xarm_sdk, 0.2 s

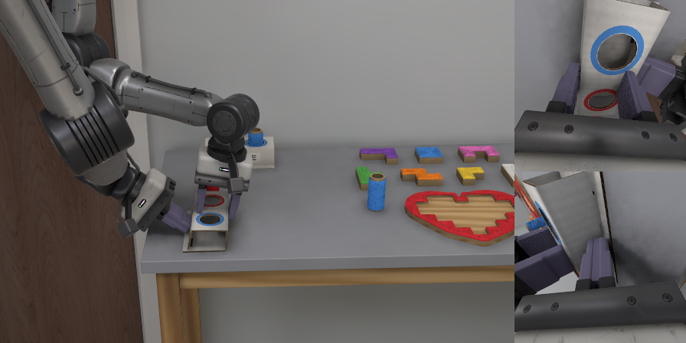R 223 85 21, 77 14 -62, -61 -11 -78, 0. L 283 97 51, -20 -4 -98, -96 -17 20, 47. Base. Camera 545 -1085 685, -14 89 -42, 99 15 -1
right.set_servo_cartesian([222.6, 84.9, 20.9, -128.3, -0.1, -79.8])
right.set_gripper_position(0)
left.set_servo_cartesian([282.8, 96.9, 50.7, 168.2, 0.0, -79.7])
left.set_gripper_position(427)
base.move(0.0, 0.0, 0.0)

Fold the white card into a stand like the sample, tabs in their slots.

right.set_servo_cartesian([229.4, 85.7, 20.1, -128.0, -0.1, -79.8])
right.set_gripper_position(4)
left.set_servo_cartesian([277.9, 96.2, 47.2, 168.0, -0.1, -79.7])
left.set_gripper_position(419)
base.move(0.1, 0.0, 0.0)
